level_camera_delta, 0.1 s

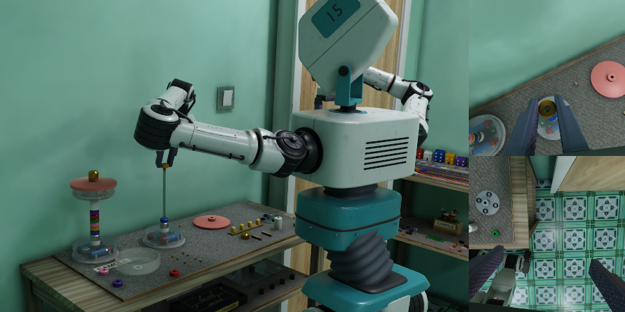R 358 305 1845, 0 100 0, 81 0 59, 128. L -200 360 1528, -22 87 45, 90 0 44, 24. Base. Camera 621, 1 21 98, 100 -3 0

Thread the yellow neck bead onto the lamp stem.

R500500500 L500507500500500500476 B500500500
